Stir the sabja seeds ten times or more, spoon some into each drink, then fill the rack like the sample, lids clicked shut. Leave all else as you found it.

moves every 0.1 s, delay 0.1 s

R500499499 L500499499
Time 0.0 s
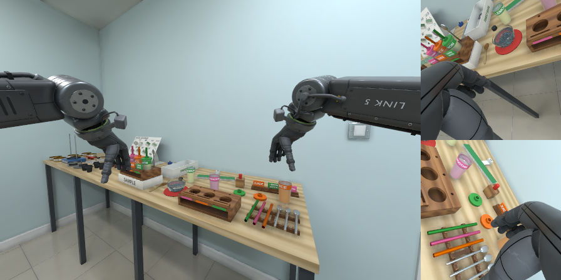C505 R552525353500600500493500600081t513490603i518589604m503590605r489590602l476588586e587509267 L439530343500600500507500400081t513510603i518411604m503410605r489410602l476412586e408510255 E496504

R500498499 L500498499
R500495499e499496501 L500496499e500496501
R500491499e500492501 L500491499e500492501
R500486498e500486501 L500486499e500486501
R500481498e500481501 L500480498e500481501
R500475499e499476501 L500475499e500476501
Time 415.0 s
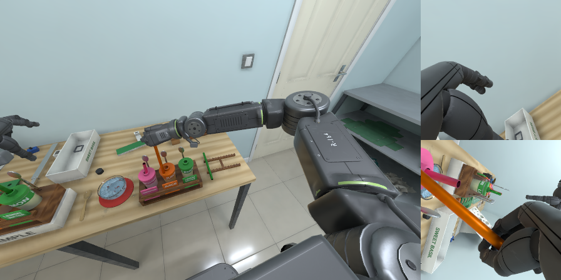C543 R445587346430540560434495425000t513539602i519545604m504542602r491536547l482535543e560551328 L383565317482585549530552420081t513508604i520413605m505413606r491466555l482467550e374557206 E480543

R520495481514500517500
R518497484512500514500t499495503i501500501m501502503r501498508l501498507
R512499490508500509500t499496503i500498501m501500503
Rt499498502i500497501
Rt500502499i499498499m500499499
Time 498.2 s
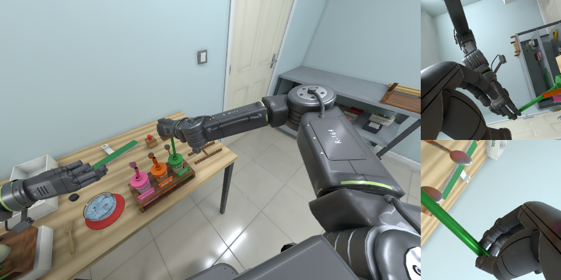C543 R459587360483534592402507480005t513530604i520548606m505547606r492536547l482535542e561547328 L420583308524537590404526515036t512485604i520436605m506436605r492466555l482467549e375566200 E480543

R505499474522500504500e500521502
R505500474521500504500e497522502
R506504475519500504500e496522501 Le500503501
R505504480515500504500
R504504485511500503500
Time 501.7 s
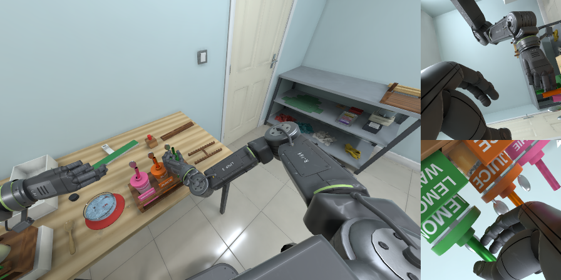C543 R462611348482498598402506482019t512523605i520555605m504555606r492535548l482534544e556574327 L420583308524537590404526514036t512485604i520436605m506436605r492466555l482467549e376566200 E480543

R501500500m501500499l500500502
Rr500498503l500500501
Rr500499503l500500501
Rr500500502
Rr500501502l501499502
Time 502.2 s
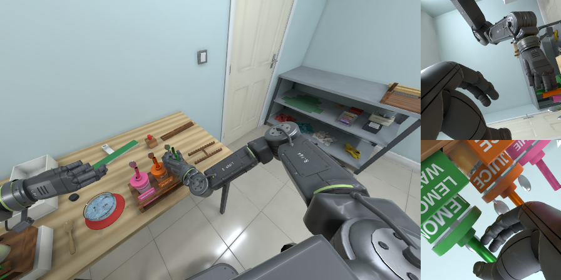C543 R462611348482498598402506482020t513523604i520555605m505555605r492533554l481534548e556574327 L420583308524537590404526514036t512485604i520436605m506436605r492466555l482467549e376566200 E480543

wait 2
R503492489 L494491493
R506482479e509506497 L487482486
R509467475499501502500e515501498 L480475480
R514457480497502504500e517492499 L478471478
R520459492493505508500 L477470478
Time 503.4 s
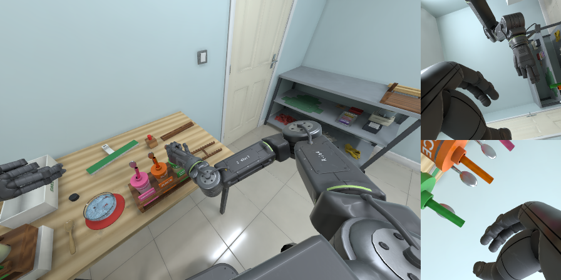C543 R473595344490511599401489491020t513523604i520555605m505555605r492534555l482533550e569571325 L408568297524537590404526514036t512485604i520436605m506436605r492466555l482467549e379542189 E480543

R534481516485510517500e531491490
R533481517485510517500e530490489
R534481517485510517500e530491487
R534481516484510517500e531490486
R534481515484510517500e530487486
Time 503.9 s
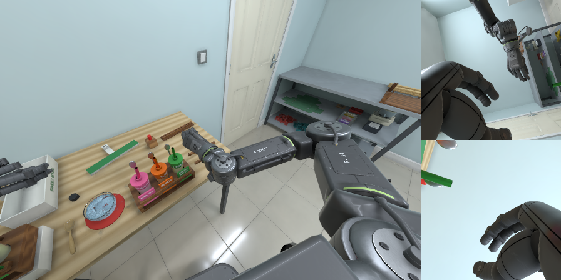C543 R486588351498531595406466509020t513523604i520555605m505555605r492534555l482533550e582568321 L405566295524537590404526514036t512485604i520436605m506436605r492466555l482467549e380540188 E480543

R534481515485510517500
R534481516485510517500
R534481517485510517500
R534481517484509517500
R535481517484509517500
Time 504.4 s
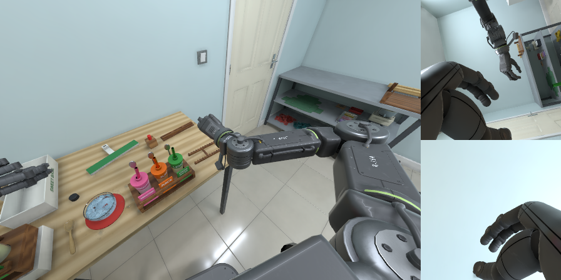C543 R499581357501551586419450530020t513523604i520555605m505555605r492534555l482533550e594563315 L405566295524537590404526514036t512485604i520436605m506436605r492466555l482467549e380540188 E480543

R535481516485509517500
R535481516485510517500
R534481516485510517500
R534481517484510517500
R535481517484510517500
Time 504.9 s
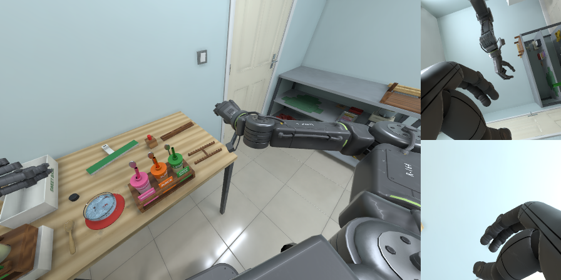C543 R514574364496570572439442554020t513523604i520555605m505555605r492534555l482533550e605558305 L405566295524537590404526514036t512485604i520436605m506436605r492466555l482467549e380540188 E480543

R535481517484510517500
R535481516485510517500
R534482516485509516500
R532484515486508515500
R528486513488507513500
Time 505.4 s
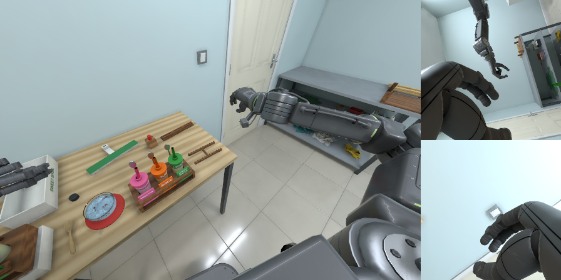C543 R525568370488581557459444571020t513523604i520555605m505555605r492534555l482533550e610555299 L405566295524537590404526514036t512485604i520436605m506436605r492466555l482467549e380540188 E480543

R519490508492505509500
hold
hold
hold
hold
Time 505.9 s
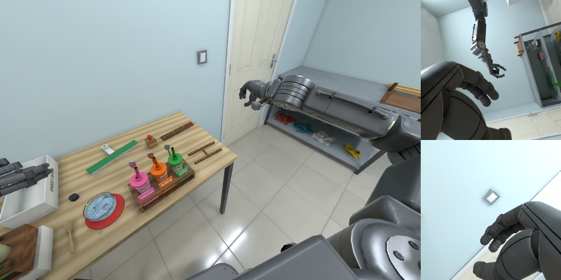C543 R532564374482585549470448580020t513523604i520555605m505555605r492534555l482533550e612554296 L405566295524537590404526514036t512485604i520436605m506436605r492466555l482467549e380540188 E480543

hold
hold
R500500499
hold
hold
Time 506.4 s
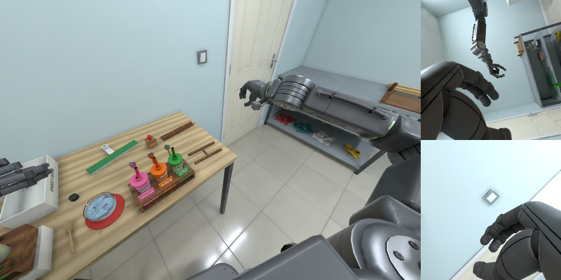C543 R532564374482585549470448580020t513523604i520555605m505555605r492534555l482533550e612554296 L405566295524537590404526514036t512485604i520436605m506436605r492466555l482467549e380540188 E480543

R500500499
hold
hold
hold
hold
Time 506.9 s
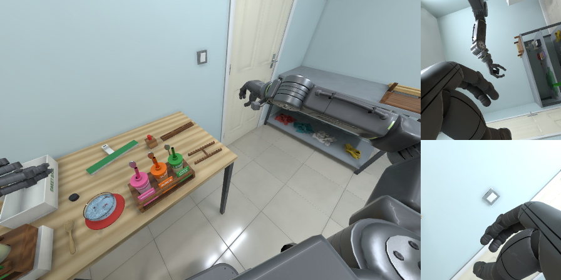C543 R532565374482585549470448580020t513523604i520555605m505555605r492534555l482533550e612554296 L405566295524537590404526514036t512485604i520436605m506436605r492466555l482467549e380540188 E480543

done
